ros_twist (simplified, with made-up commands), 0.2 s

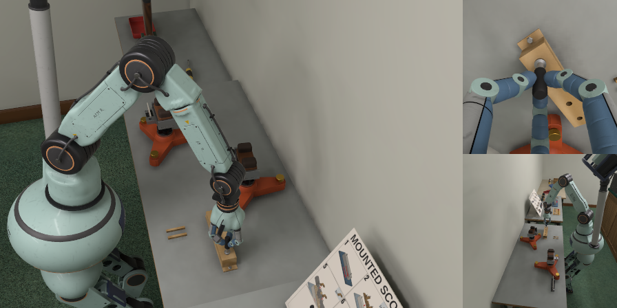R 350 -230 97, 0 0 -100, -45 89 0, 10, tips 0 -13 146, 11 7 146, -11 6 146. Base. Camera 97 -1091 1237, 21 71 -67, 96 -28 1

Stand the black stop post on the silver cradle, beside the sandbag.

twist: {linear: {x: 0.000, y: 0.000, z: 0.039}, angular: {x: 0.00, y: 0.00, z: 0.00}}
gripper: {position: 0.000}
thumb: {thumb_x: 0.000, thumb_y: -0.005, thumb_z: 0.002}
index: {index_x: 0.000, index_y: 0.000, index_z: 0.000}
middle: {middle_x: 0.000, middle_y: 0.000, middle_z: 0.000}
cmd_vel: {linear: {x: 0.000, y: 0.000}, angular: {z: 0.00}}
